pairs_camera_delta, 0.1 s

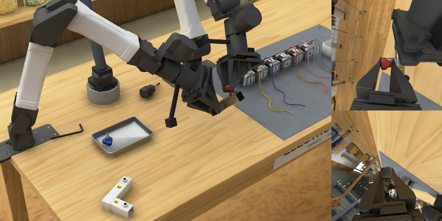R 131 -1 1487, 80 41 43, -56 29 77, 25. L 167 -63 1479, 8 98 -20, -48 21 85, 28. Camera 986, 2 -80 -60

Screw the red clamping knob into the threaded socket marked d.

R: position x=+0 y=+0 z=+0 rotation rx=+0.0 ry=-0.1 rz=+0.0 grip=-10 | L: position x=+0 y=+0 z=+1 rotation rx=+3.7 ry=+6.2 rz=+0.3 grip=-3
